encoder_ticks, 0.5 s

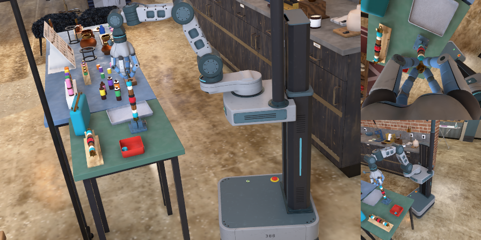R joints -5 0 13 83 2 84 -174, 607 45 287, 0 0 -100, -100 4 0, 20, tips 0 -18 157, 20 0 157, 0 21 157, -19 0 157. Torso joints 564. Base. Camera 174 1872 1013, 10 -87 -47, -99 -5 -12
1989,2051,2195,2993,2068,3003,63,20,0,-18,157,20,0,157,0,21,157,-19,0,157,564,0,0,2048

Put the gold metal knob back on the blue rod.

2009,2024,2195,3001,2050,2998,78,5,0,-8,152,7,0,150,0,5,150,-6,0,150,563,0,0,2048
